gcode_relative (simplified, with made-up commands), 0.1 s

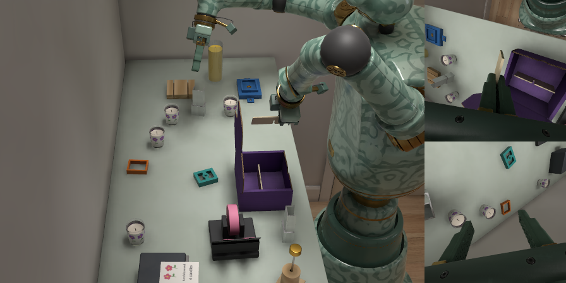R 530 -241 231, 24 56 -79, 0 82 58, 70. L 306 10 224, 0 -45 -89, 1 89 -45, 2. Base. Camera 571 1191 1170, -5 -76 -65, -100 6 0

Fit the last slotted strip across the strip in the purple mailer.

T1 G91 G1 X8.4 Y-3.2 Z-12.9 A-4.0 B-0.6 C-0.8 S69.8
T2 G91 G1 X3.5 Y8.5 Z-13.6 A3.7 B0.1 C0.1 S0.0
